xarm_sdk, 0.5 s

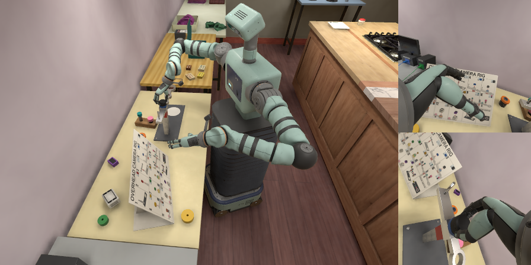R 459 -143 1023, 0 0 -100, 96 28 0, 33, tips 8 16 104, 17 61 105, 4 63 105. L 443 252 1102, 25 -78 -57, -96 -29 -2, 81, tips 13 10 103, 18 -89 104, 3 -89 105. Base. Camera 540 883 1762, -20 -68 -70, -96 29 -1
right.set_servo_cartesian([459.0, -142.8, 1022.7, -179.9, -0.1, 106.1])
right.set_gripper_position(345)
right.move_thumb(7.7, 16.3, 103.8)
right.move_index(17.0, 60.7, 105.0)
right.move_middle(3.6, 62.7, 105.1)
left.set_servo_cartesian([442.6, 252.2, 1101.5, -178.5, -55.1, -74.5])
left.set_gripper_position(850)
left.move_thumb(12.7, 10.3, 103.3)
left.move_index(17.8, -89.0, 104.3)
left.move_middle(3.4, -89.5, 105.3)
base.move(0.0, 0.0, 0.0)

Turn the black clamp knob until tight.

right.set_servo_cartesian([459.9, -144.9, 1025.4, -180.3, 0.2, 93.4])
right.set_gripper_position(188)
right.move_thumb(22.9, 54.7, 86.8)
right.move_index(17.2, 35.8, 96.0)
right.move_middle(3.5, 47.0, 100.1)
left.set_servo_cartesian([442.3, 251.4, 1101.9, -178.5, -55.1, -74.5])
